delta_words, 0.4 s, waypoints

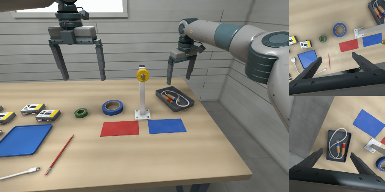R 186 318 675, -1 99 14, -90 5 -43, 117. L -222 208 468, 0 100 0, 100 0 -2, 128. Camera 467, 0 53 85, 100 0 0

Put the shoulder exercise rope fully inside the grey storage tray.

R right 7 down 16 near 20 tipnear 1 ccw 19 tipright 2 close 17 L right 0 tipaway 0
